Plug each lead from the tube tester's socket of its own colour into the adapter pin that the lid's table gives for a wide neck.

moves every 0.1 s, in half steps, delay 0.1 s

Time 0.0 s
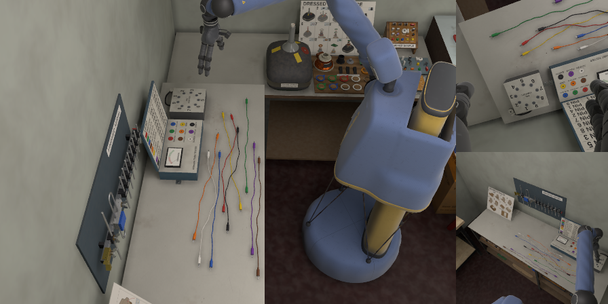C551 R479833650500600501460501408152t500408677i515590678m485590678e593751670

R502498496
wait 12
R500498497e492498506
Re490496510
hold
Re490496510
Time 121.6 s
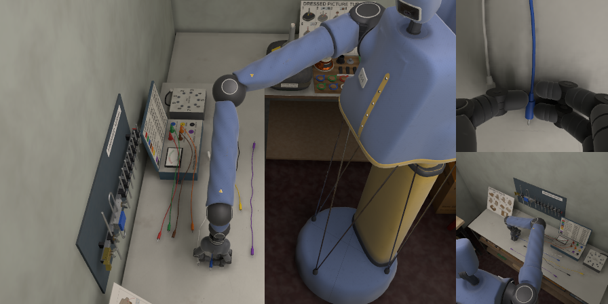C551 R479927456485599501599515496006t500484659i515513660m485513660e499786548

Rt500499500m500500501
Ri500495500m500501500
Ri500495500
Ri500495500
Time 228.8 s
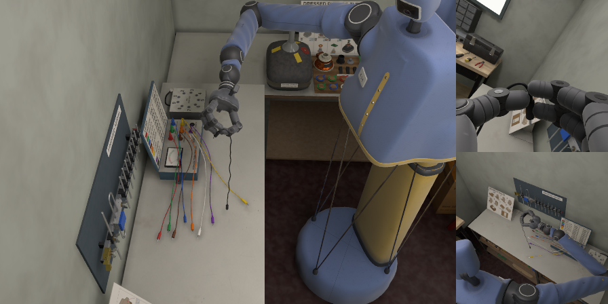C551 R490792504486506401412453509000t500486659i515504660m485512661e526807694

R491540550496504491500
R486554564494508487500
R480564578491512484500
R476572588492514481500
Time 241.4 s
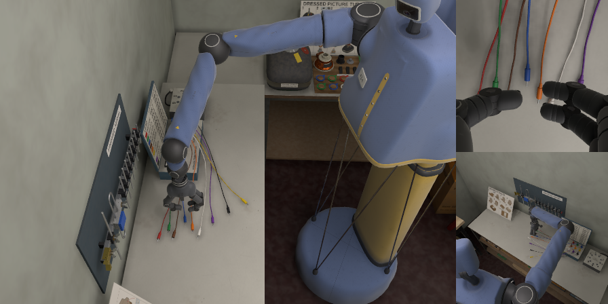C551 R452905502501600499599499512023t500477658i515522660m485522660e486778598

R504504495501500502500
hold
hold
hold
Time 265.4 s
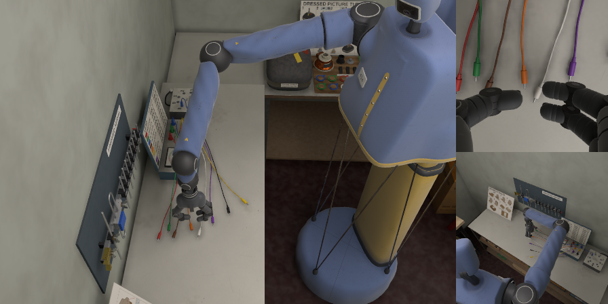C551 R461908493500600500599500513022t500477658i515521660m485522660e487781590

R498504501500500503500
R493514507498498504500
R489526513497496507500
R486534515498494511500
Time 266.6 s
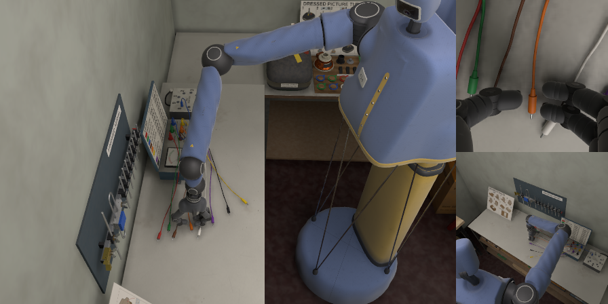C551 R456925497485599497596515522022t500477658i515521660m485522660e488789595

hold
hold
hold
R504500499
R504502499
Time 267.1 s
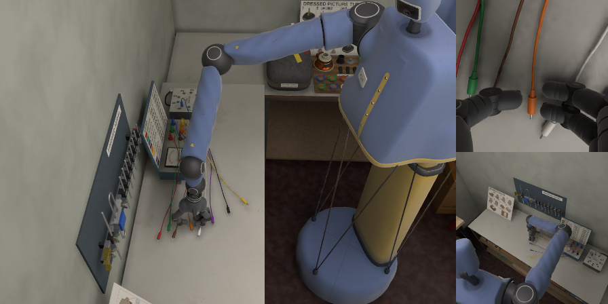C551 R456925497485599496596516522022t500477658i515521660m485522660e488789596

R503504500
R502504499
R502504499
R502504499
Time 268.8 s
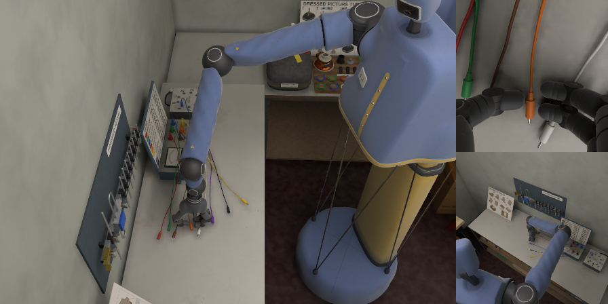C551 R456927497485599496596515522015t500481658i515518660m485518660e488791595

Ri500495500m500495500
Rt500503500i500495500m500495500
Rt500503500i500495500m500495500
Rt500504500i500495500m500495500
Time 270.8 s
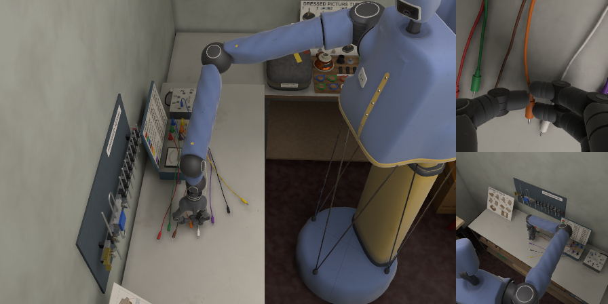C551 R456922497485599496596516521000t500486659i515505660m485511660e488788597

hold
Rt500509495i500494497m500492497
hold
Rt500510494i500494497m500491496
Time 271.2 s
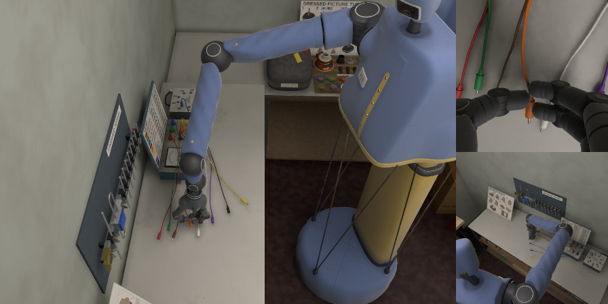C551 R456920497485599496596516521000t500486659i515504659m485511660e487787597

Rt500511493i500493496m500490495
R502488499t500512493
R501470502i500493496
R501450509495510496500t500513492m500489494
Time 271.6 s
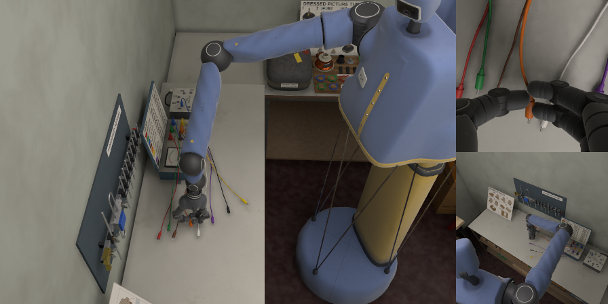C551 R456919498485599496596516521000t500486660i515504659m485511661e487786597

R500440517484526487500i500492495
R498438528474542481500t500514491m500488494
R497436537470552475500
R498436538468556472500e512514621
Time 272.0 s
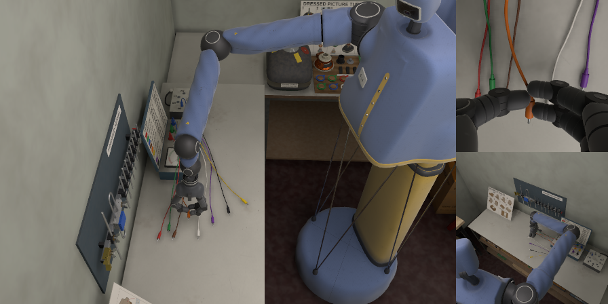C551 R456907502492599486600508498000t500486660i515504659m485511661e487784611

R498438538468558472500t500515490i500491494m500487493
R498444538468558469500
R499448540470558468500
R500452542471558466500t500516489i500490493m500486492
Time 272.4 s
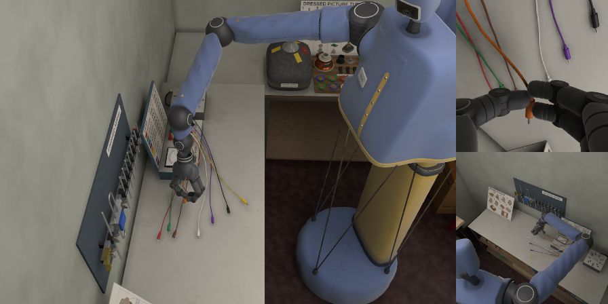C551 R455895510502593465589482458000t500486660i515503659m485511661e491787636

R498456543471560466500
R499460547473558465500
R500464549473558465500t500517488i500489493m500484491e555538601
R500470552473558465500e559534600
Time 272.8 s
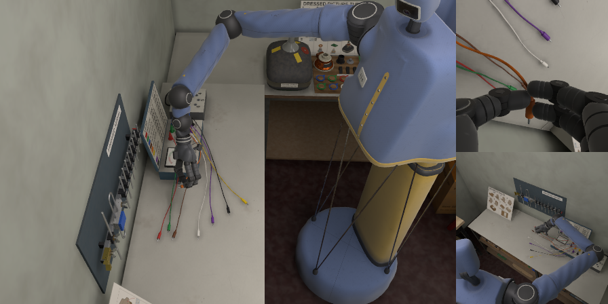C551 R455885519504584446556453432000t500487660i515503659m485511661e500795659

R501476553472558464500
R499480554473558462500t500519487i500488492m500483491
R501484556473558462500
R501488556472556464500
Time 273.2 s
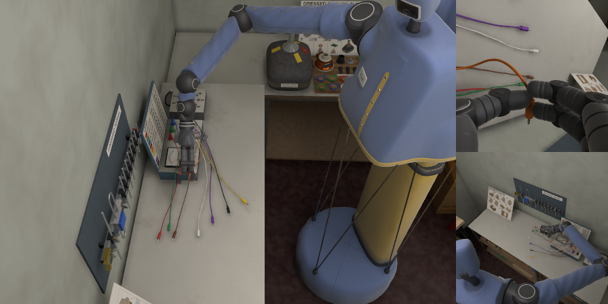C551 R454880530498572431509431428000t500487660i515503659m485511661e513802679

R502490558470556465500t500520486i500487492m500482490
R503492559470556465500e581524580
R502496562470556465500t500521485i500486491m500481489
R501498560468556466500
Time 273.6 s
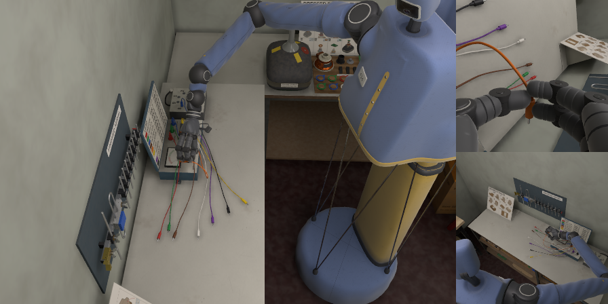C551 R454878543484559421463422449000t500487660i515503659m485511661e529808697

R502500562468556466500t500522484i500485490
R504498564466554465500
R500498566462554468500
R501498568462552471500
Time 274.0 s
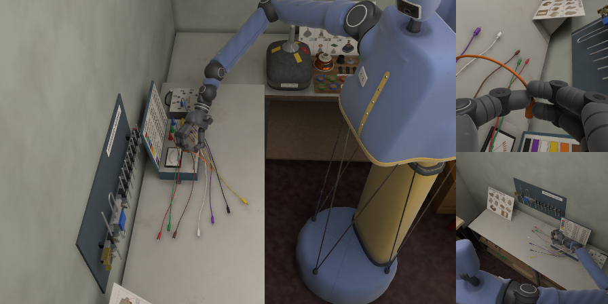C551 R453877556465547419430429489000t500487660i515503659m485511661e546811710

R502498572460552472500e572500547
R501498578457550474500e567496543
R502500582455548475500
R501500588453546479500
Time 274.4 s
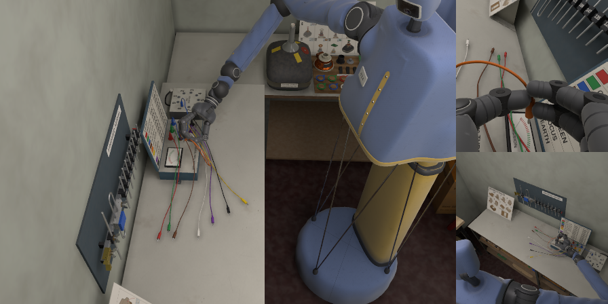C551 R452877573444534424422449535000t500487660i515503659m485511661e561811720

R499500596453542482500
R500502603451536486500
R497504610450530489500
R499508616455522492500e539488521
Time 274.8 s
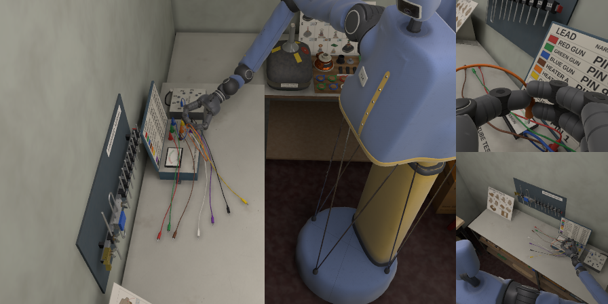C551 R451877594427518434431479569000t500487660i515503659m485511661e573810727

R499508623465514495500
R499510626476508497500
R498512629
R497514627
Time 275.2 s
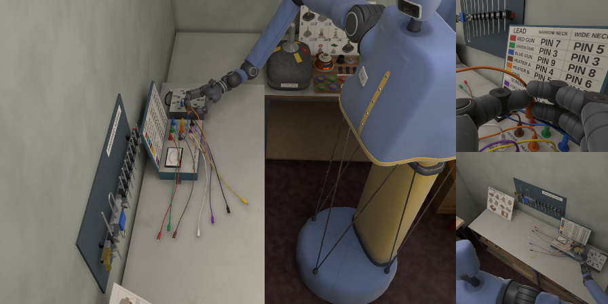C551 R450878621422507437437498578000t500487660i515502659m485511661e580804732

R497518627
R496530616
R493548598
R493562569e498542487
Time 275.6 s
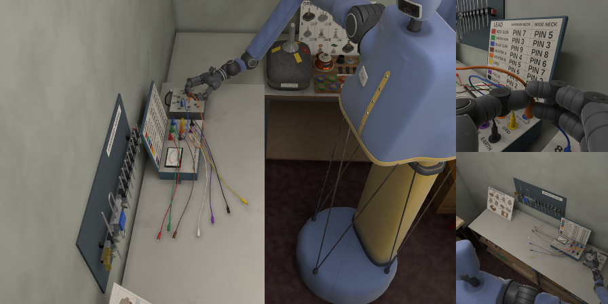C551 R449884647422506437437498578000t500487660i515502659m485511661e584797736

R493566539
R493554517
R496540505
R500520503
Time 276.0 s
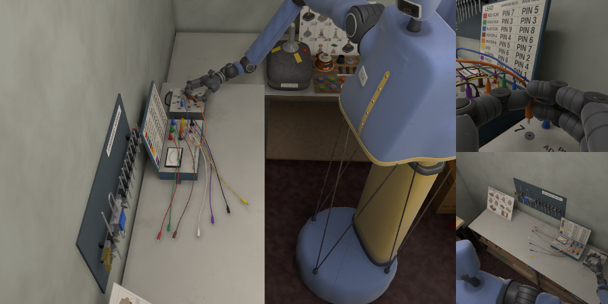C551 R447897655422506437437498578000t500487660i515502659m485511661e584805733

R502506499500502500500
R502498499
hold
hold
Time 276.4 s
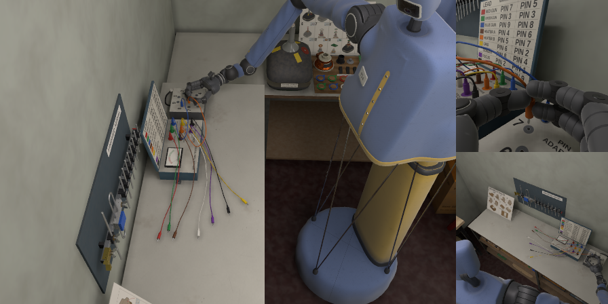C551 R447900656422506438438498578000t500487660i515502659m485511661e584808732

R502498499
R503502500
R503506500
R503508500
R500508497
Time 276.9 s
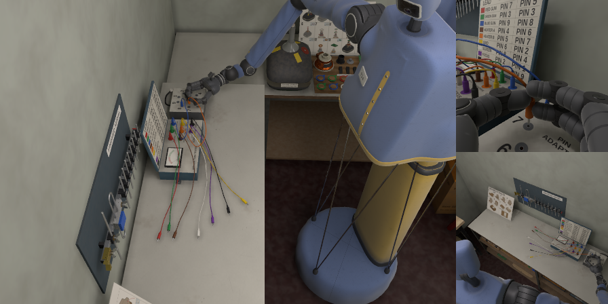C551 R447901656422506438438498578000t500487660i515502659m485511661e584809731

R498506494
R497504492
R497504495
R500506497
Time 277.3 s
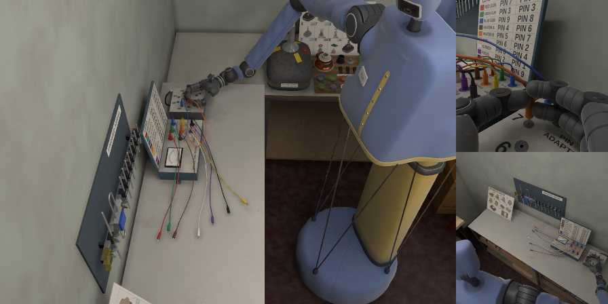C551 R446903655422506438438498578000t500487660i515502659m485511661e584812730

R503506500
R503508500
R502510499i500485490m500480488
R503512498
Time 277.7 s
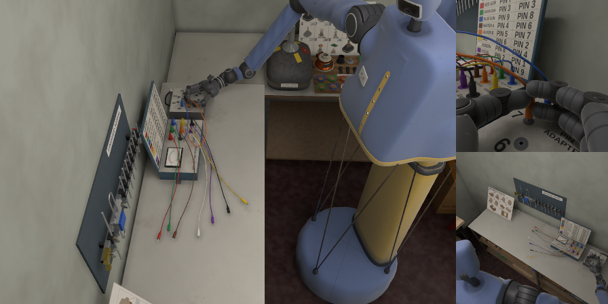C551 R446905655422506438438498578000t500487660i515502659m485511661e584813729

R504512499
R503516500
R503518500
R502516499
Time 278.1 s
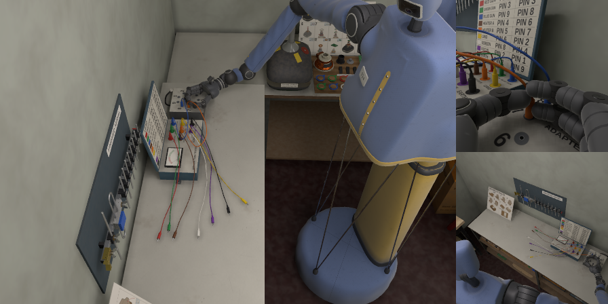C551 R446907655422505438438498578000t500487660i515502659m485511661e584815729

R503518498
hold
R500498500500500500500
R502498499
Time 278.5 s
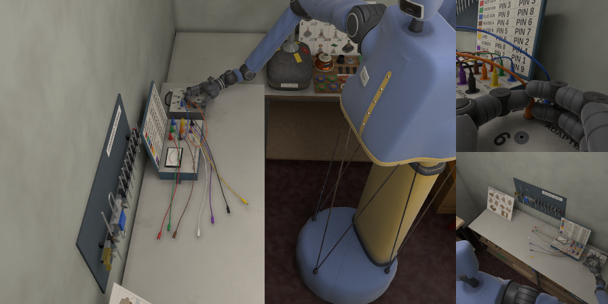C551 R446907655422505438438498578000t500487660i515502659m485511661e584816728

hold
hold
hold
hold
R502498499502500499500
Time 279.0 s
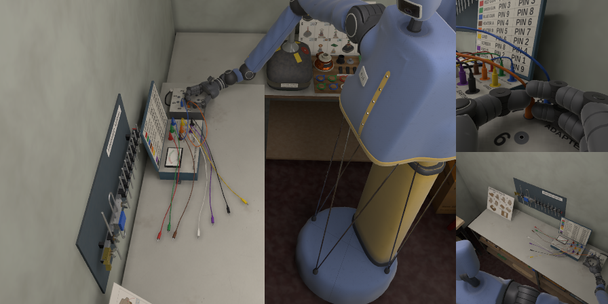C551 R446907655422505438438498578000t500487660i515502659m485510661e584816728

Rt500519486i500489492m500484490
R503496498t500507493i500502497m500495494
Rt500494497i500515500m500507498
R504494499t500490499i500519501m500511499
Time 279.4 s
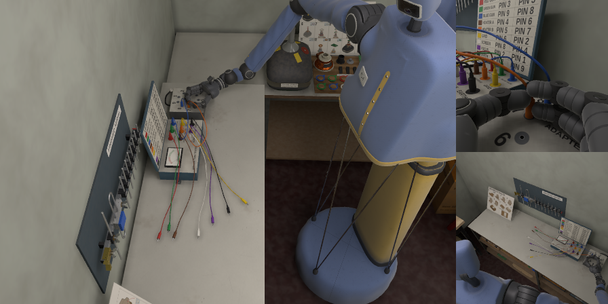C551 R446907655422506438438498578000t500487660i515504659m485511660e584815729

R517486510t500489500i500518502m500512500
R530472515t500493501i500509501m500507501
R543444502506498501500t500498500
R545418478514494502500
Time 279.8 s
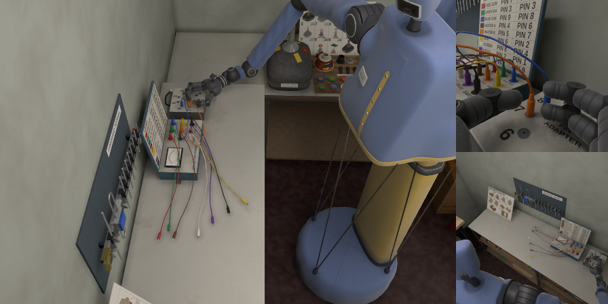C551 R450903657422507438438498579024t500476659i515522660m485522660e585811731

R536408437521488502500i500499500m500499500
R524416402525482504500
R510430380529476506500
R503444373533470508500
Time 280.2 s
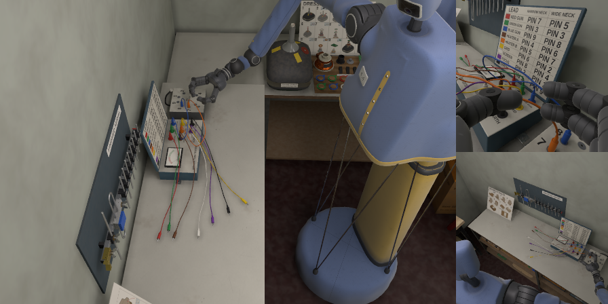C551 R457886642427515433432484571023t500477659i515522660m485522660e585791737

R499454371534466510500
R496462373535462515500
R494472377534456517500e458526478
R492478381534454517500e448536471
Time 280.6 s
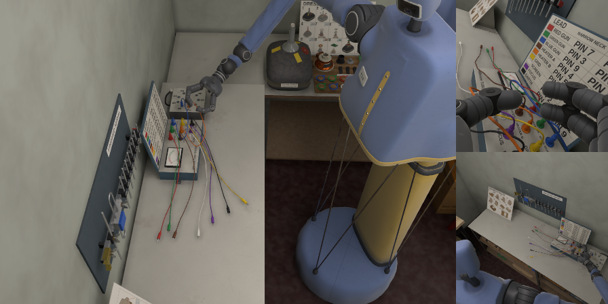C551 R456878615443527423420462546022t500477659i515521660m485521660e580789736

R489480388532452521500e443546464
R489484395531454522500e438552458
R489488402529454524500e429546452
R490490407526454523500
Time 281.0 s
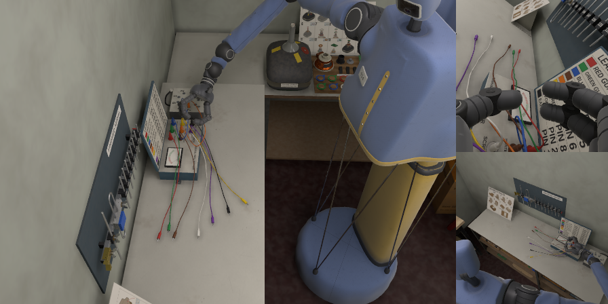C551 R454875592465538415418443508022t500477659i515521660m485521660e569798729

R490492409525454524500
R491496411524454527500
R490496409525452529500
R491498408526450530500
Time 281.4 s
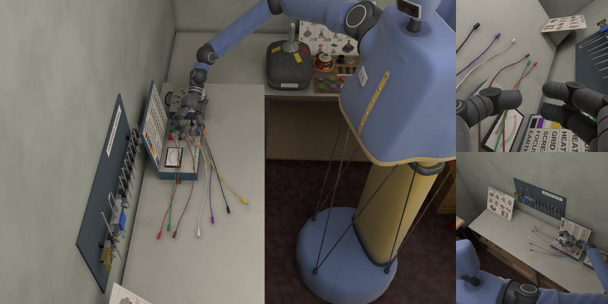C551 R452875573486548414435430471022t500477659i515521660m485521660e552806717

R490498407526448533500
R491500404524446534500e387486399
R489502402524444534500
R490504399525444536500
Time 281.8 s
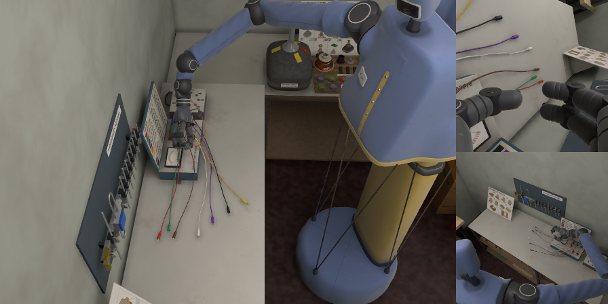C551 R450876553505562421471426440022t500477659i515521660m485521660e530806698

R490506399525444536500
R491508401527444535500
R493510400527444535500
R491514398527444535500e415446349
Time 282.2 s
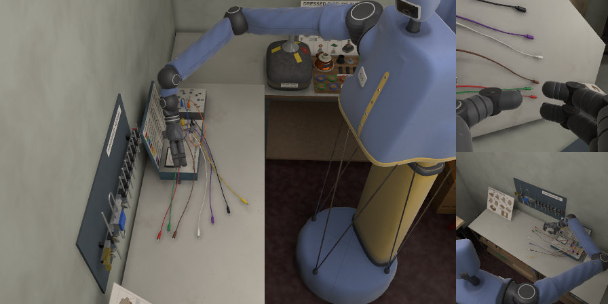C551 R448879533516577438519436425022t500477659i515521660m485521660e508800672

R493518397527444535500
R491522398529446534500
R493526397528448532500
R494530401527452528500
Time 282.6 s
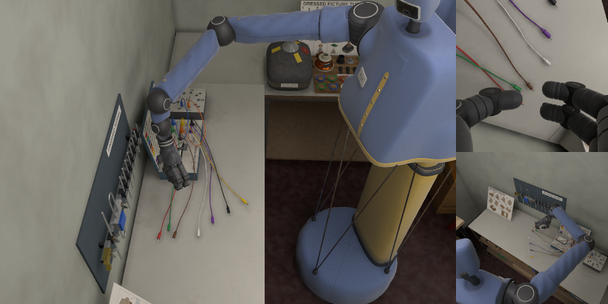C551 R445884512517591462562460432022t500477659i515521660m485521660e492789640

R496536407526454526500
R495542410526458526500
R497550416526460523500
R497556423525464521500
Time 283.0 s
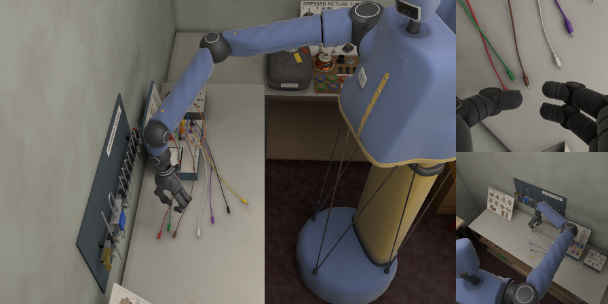C551 R443892494509598484587484453022t500477659i515521660m485521660e486782605

R500562441521470519500e519504364
R501558460516478516500
R502546479509488509500
R504532492
